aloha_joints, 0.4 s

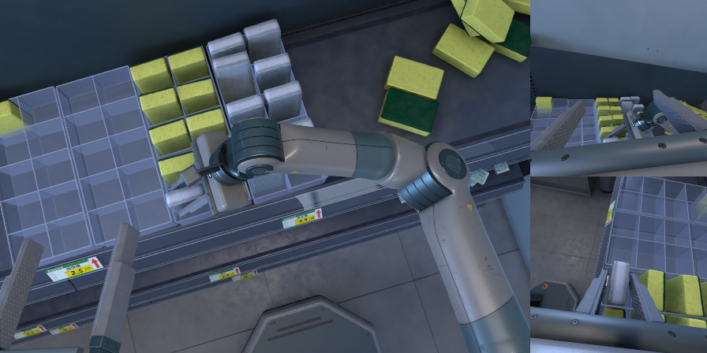R joints 75 7 -59 92 -97 84 -13, 591 169 1251, -2 57 -82, 100 3 0, 41. L joints 113 62 -49 132 86 -86 -100, 503 252 1612, 87 -33 -38, -16 -90 40, 128. Torso joints 893. Camera 416 57 2171, 18 -5 -98, -28 -96 -1
[1.980, 1.088, -0.857, 2.310, 1.500, -1.509, -1.752, 1.00, 1.311, 0.127, -1.036, 1.603, -1.699, 1.470, -0.234, 0.32, 0.893]

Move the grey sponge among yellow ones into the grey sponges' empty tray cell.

[1.980, 1.088, -0.857, 2.310, 1.500, -1.509, -1.752, 1.00, 1.311, 0.127, -1.036, 1.602, -1.698, 1.471, -0.234, 0.27, 0.893]
